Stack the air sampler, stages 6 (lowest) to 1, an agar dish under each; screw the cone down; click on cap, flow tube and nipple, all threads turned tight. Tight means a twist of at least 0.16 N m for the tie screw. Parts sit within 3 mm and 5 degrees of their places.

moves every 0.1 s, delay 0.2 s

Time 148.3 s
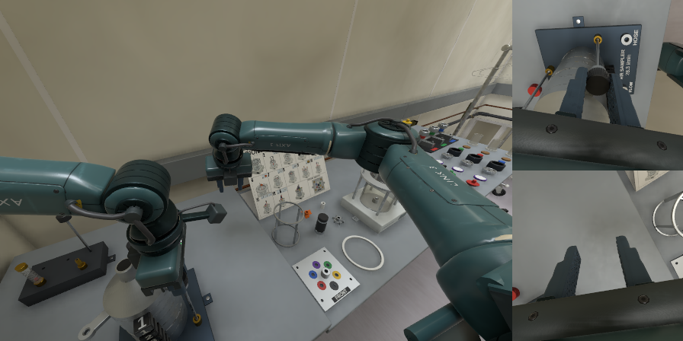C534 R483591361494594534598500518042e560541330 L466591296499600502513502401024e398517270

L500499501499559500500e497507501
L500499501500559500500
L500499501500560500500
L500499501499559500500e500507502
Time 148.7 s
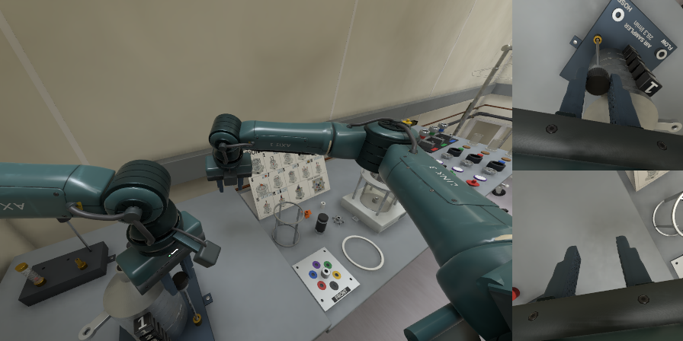C534 R483591361494594534598500518042e560541330 L466592296499600502432501427024e397521271

L500499501500559500500
L500499501500559500500
L500499501500559500500e500505501
L500499501500559500500
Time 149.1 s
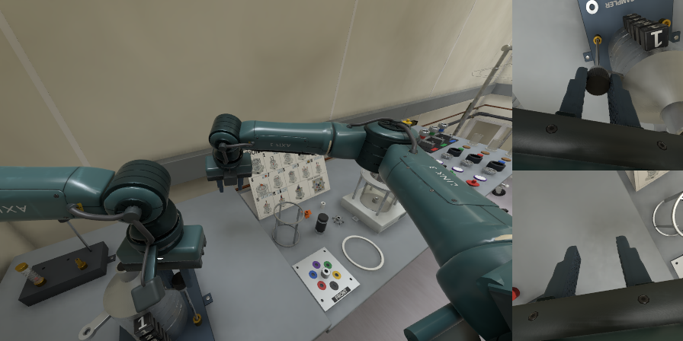C534 R483591361494594534598500518042e560541330 L466592296500600502400500506024e396525271

L500499501500556500500
L500499501500535500500
L500499501500513500500
hold
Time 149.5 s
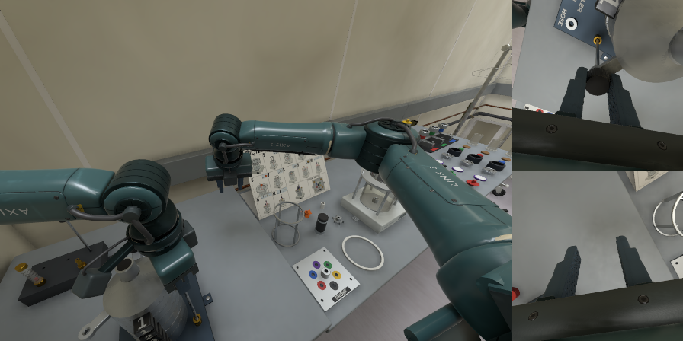C534 R483591361494594534598500518042e560541330 L466592296499600501439499579024e395528272

hold
L500499501500498500510
L500499501500492500508
L500500500500473500500e501493499
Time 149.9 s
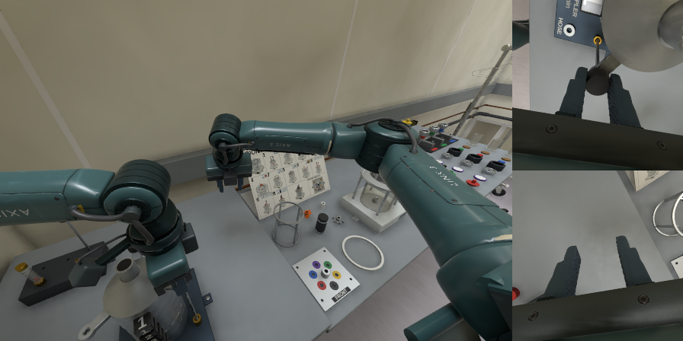C534 R483591361494594534598500518042e560541330 L466592296499600501449499586024e395529272

L500501499500453500500
L501500499500443500500
L500500500500441500500
L500500500500440500500e502491499
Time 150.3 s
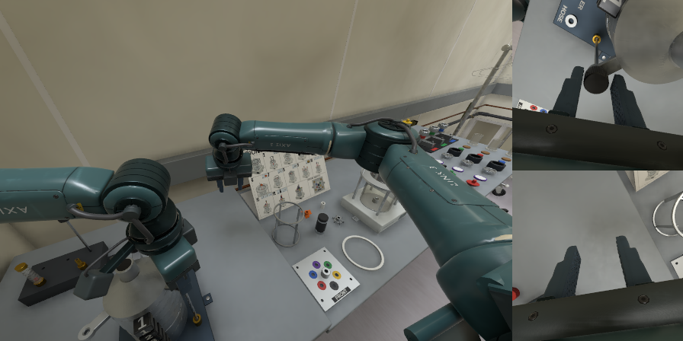C534 R483591361494594534598500518042e560541330 L466591297499600502420498560032e396526271

L500500500500441500500
L500500500500441500500
L500500500500441500500e502492499
L500500499500441500500
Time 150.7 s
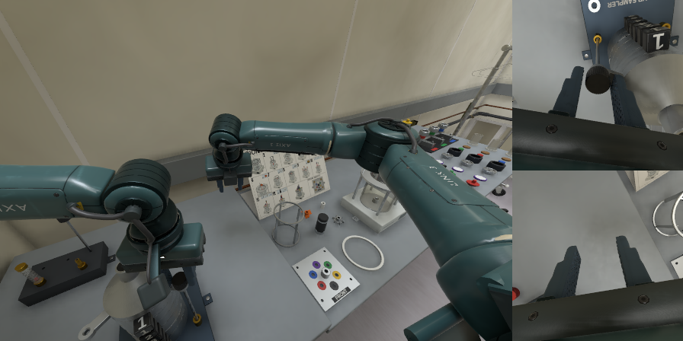C534 R483591361494594534598500518042e560541330 L466591297499600502403500477032e397523271

L500500499500441500500
L500500500500441500500e503490498
L500500501500441500500
L500500500500441500500
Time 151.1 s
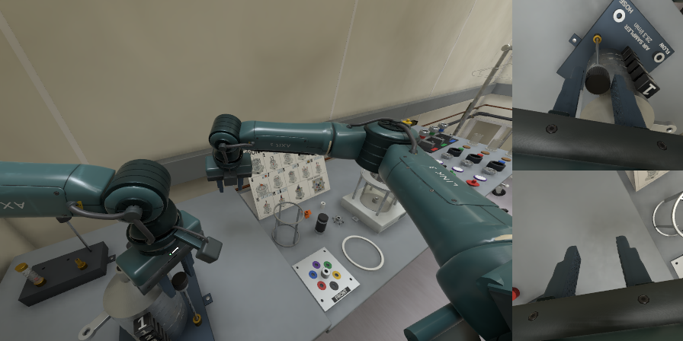C534 R483591361494594534598500518042e560541330 L466592296499600501455501410032e397521271

L500500500500441500500
L500500500500441500500e505488498
L500500500500441500500
L500500500500441501500
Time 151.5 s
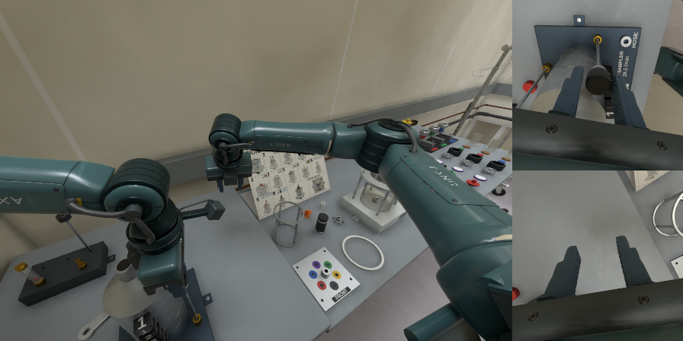C534 R483591361494594534598500518042e560541330 L466591297500600501540501408032e399516270

L500500499500441501500
L500500500500440500500e506486497
L500500500501440500500
L500500500500441500500
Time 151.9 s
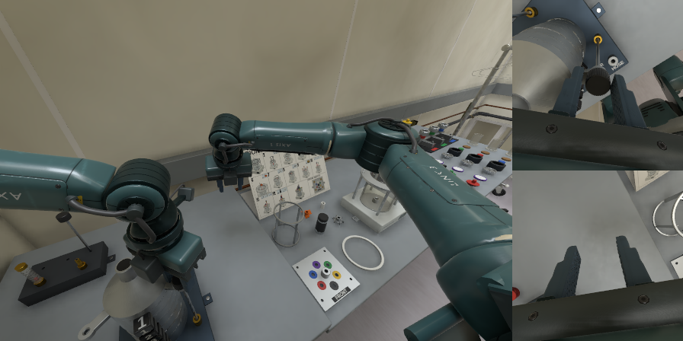C534 R483591361494594534598500518042e560541330 L466591296499600501596501472032e401511269

L500500500500441500500
L500499500500441501500
L500500499500441501500e511482496
L500500500500441500500
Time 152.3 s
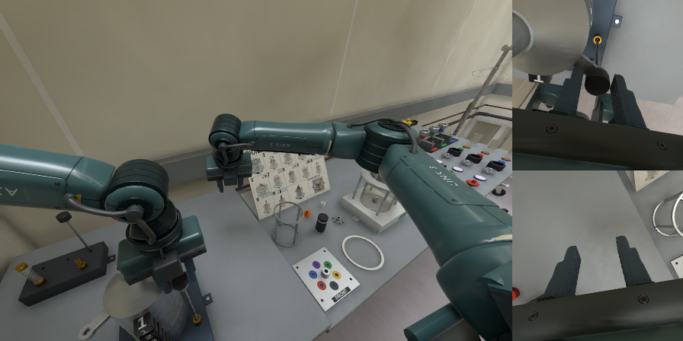C534 R483591361494594534598500518042e560541330 L466591297500600502582499557032e404506268

L500500500500445500487
L500500500500467500500
L500500500500494500500
L500500500500525500500
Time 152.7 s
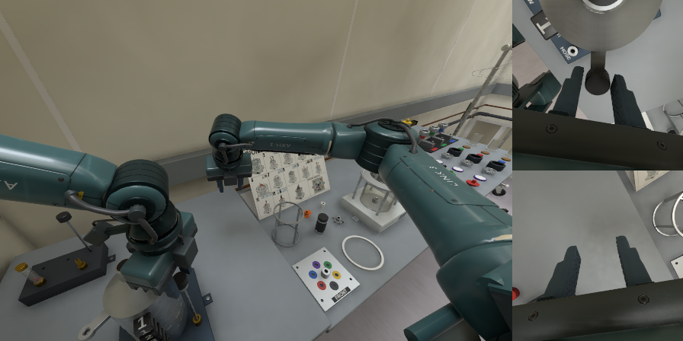C534 R483591361494594534598500518042e560541330 L466591296499600502511498599030e408499266

L500500500500548500500
L500500500500558500492
L500500500500559500500e490514503
L500500500500559500500
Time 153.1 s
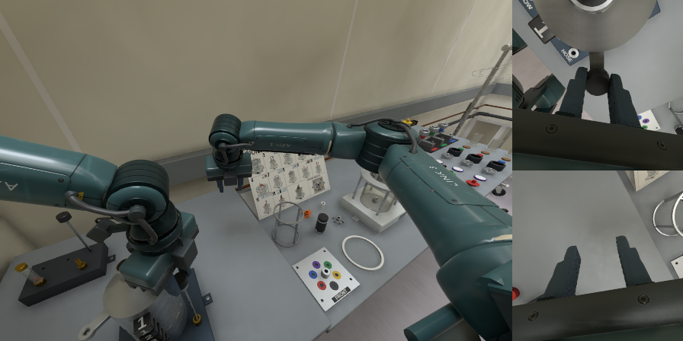C534 R483591360494594534598500518042e560541330 L466591296499600502537499593025e407501267

L500500500499560500500
L500500500499559500500e493513503
L500500500500559500500
L500500500500559500500
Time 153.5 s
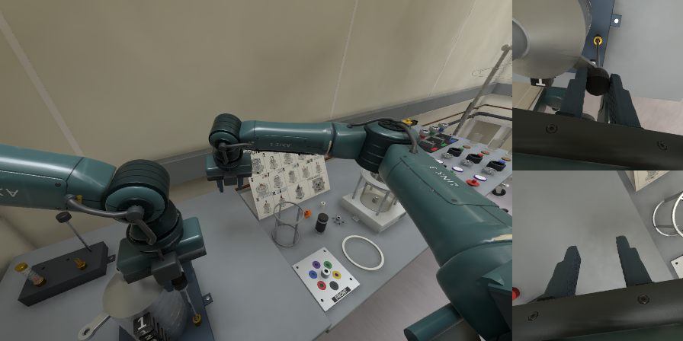C534 R483591360494594534598500518042e560541330 L466591296499600502595500531024e403508268

L500500500499559500500e493511502
L500500500499560500500
L500500500500559500500
L500500500500559499500e496509501
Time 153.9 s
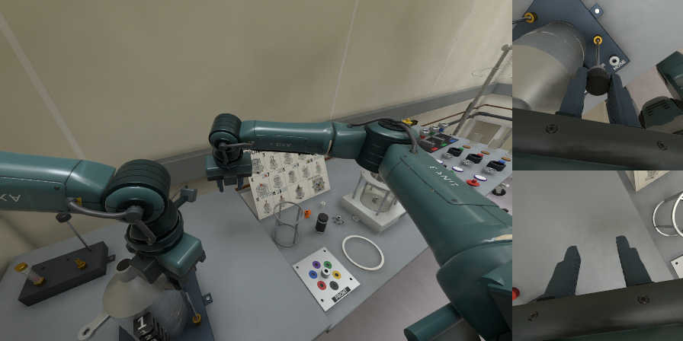C534 R483591361494594534598500518042e560540330 L466591296499600502585502447024e400513269

L499499500499559500500
L499499500499559500500
L499499501499559500500
L499499501500559500500e498507501
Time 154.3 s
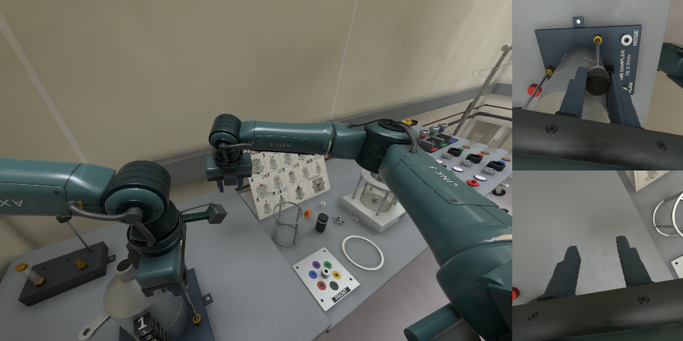C534 R483591361494594534598500518042e560541330 L466592296499600502513502401024e398518270

L500499501500559500500
L500499501500559500500
L500499501500559500500e499507501
L500499501500559500500
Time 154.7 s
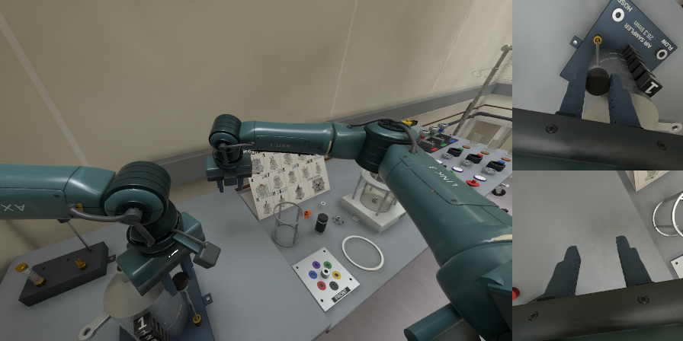C534 R483591361494594534598500518042e560541330 L466592296499600502432501427024e397522271

L500499501500559500500
L500499501500560500500e500505501
L500499501500559500500
L500499501500559500500
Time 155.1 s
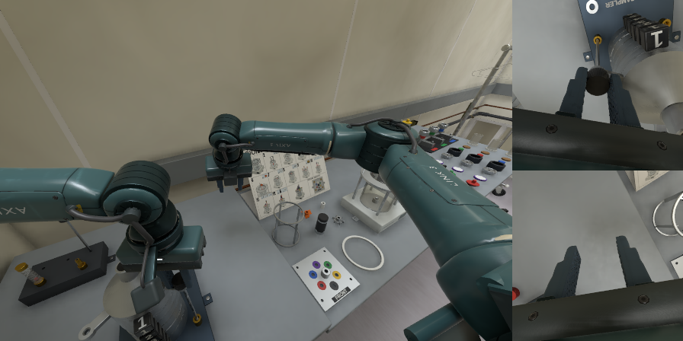C534 R483591361494594534598500518042e560541330 L466592296500600502400500506024e396526271

L500499501500555500500e500504501
L500499501500535500500
hold
L501499501500502500500
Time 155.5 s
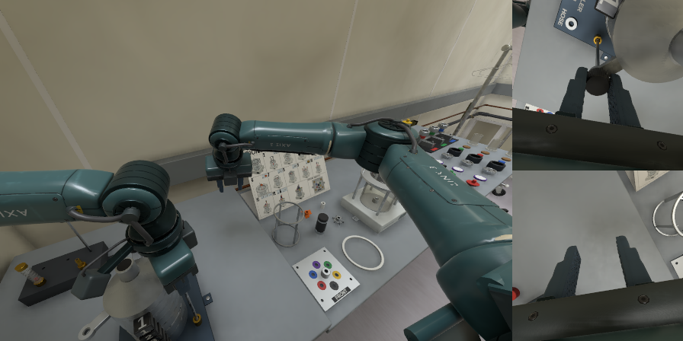C534 R483591361494594534598500518042e560541330 L466592296500600502439499579024e395528271

hold
L501499501500500500510
L501499501500498500508
L500499501500493500500
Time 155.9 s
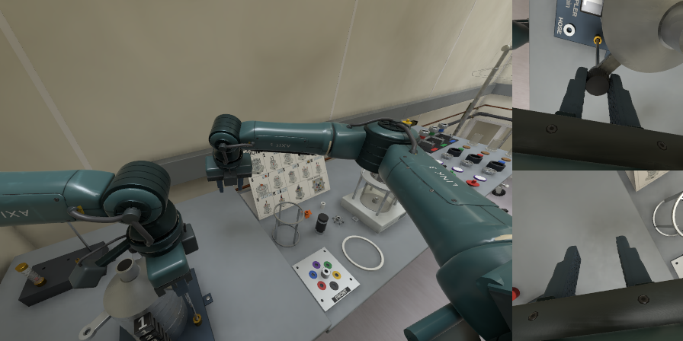C534 R483591361494594534598500518042e560541330 L466592296500600502448499586024e395528272

L500500500500474500500
L500501499500455500500
L500500499499446500500e503494500
L500500500499445500500
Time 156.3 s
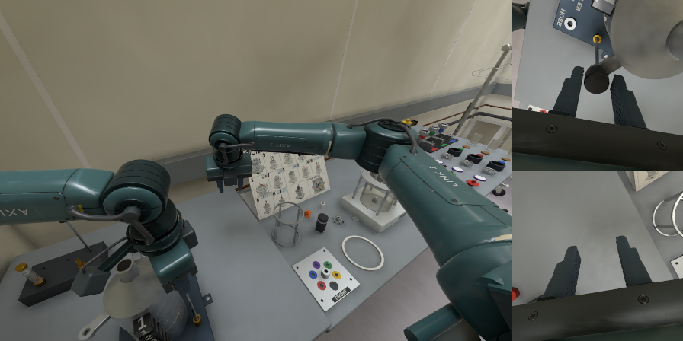C534 R483591361494594534598500518042e560541330 L466592297500600502428498569032e395528271

L500500500500445500500
L500500500500445500500e502492499
L500500500500444500500
L500500500500444500500
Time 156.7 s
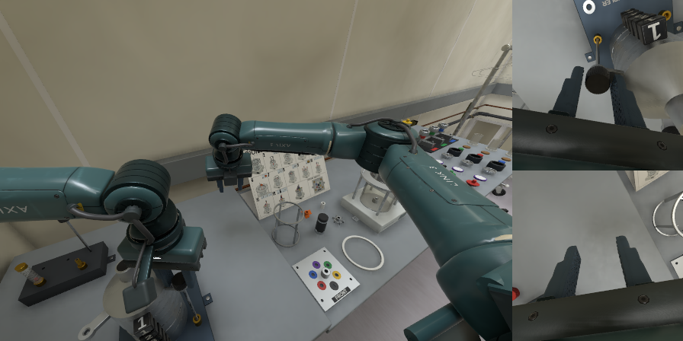C534 R483591360494594534598500518042e560541330 L466592296500600502400500494032e396525271

L500500499500444500500
L500500499500444500500e504490499
L500500500500444500500
L500500500500444500500
